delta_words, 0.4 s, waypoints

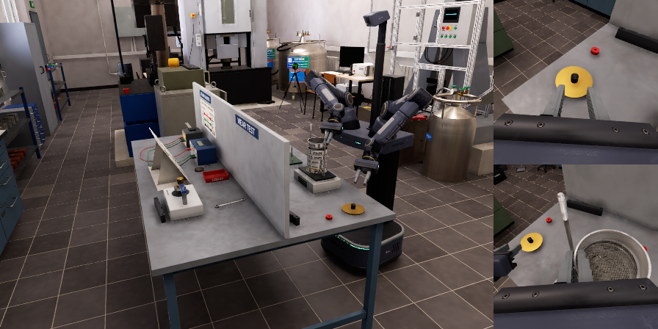R 401 596 1835, -42 59 -69, -86 0 51, 6. L 527 733 1617, -45 57 -69, -83 0 55, 35. Base. Camera 848, -1 36 93, 100 4 0

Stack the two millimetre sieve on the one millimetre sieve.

R down 4 tipaway 0 close 6 L right 0 B500500500
